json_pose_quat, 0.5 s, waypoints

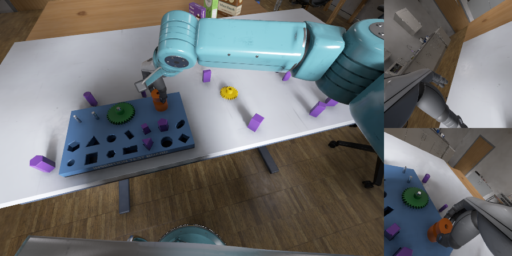R 523 120 87, 1 1 -100, 77 64 2, 34, tips 15 23 124, 21 71 126, 4 72 125. L 373 516 221, 0 0 -100, -44 -90 0, 96, tips 15 12 123, 21 -106 124, 4 -106 125. Camera 182 4 428, 55 3 -83, 5 -100 0
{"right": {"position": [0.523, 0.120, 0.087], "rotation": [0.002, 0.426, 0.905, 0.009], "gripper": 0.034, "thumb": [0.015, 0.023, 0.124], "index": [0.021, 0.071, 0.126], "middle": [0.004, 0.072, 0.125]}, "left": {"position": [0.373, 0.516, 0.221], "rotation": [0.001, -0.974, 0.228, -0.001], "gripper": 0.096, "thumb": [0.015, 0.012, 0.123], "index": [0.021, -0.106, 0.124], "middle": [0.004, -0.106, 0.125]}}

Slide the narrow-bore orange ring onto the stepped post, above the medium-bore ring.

{"right": {"position": [0.523, 0.120, 0.074], "gripper": 0.019, "thumb": [0.016, 0.033, 0.123], "index": [0.021, 0.064, 0.125], "middle": [0.004, 0.069, 0.124]}}
